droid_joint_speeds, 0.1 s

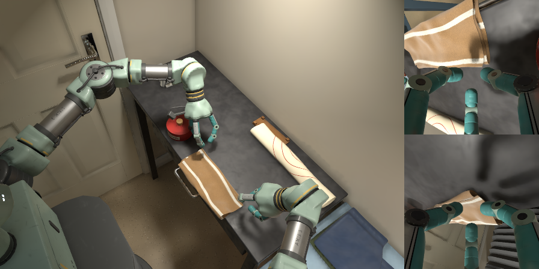R joints 100 29 -99 61 -78 97 -22, 596 -124 901, -14 52 -84, -93 -35 -7, 28, tips 0 -22 147, 19 11 147, -19 11 146. L joints 104 28 -110 59 -69 93 98, 604 138 899, -12 -52 -84, -25 84 -48, 27, tips 0 22 147, 19 -11 147, -19 -11 147. Torso joints 221. Base. Camera 256 -357 1732, 34 50 -80, 84 -55 2

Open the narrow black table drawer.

[0.16, 0.12, -0.03, 0.38, -0.12, -0.26, -0.02, 0.79, 0.000, 0.000, 0.000, 0.014, 0.011, 0.000, -0.006, 0.010, 0.000, 0.19, 0.08, 0.00, 0.37, -0.18, -0.26, 0.10, 0.79, 0.000, 0.000, 0.000, 0.000, 0.000, 0.000, 0.000, 0.000, 0.000, -0.001, 0.000, 0.000, 0.00]
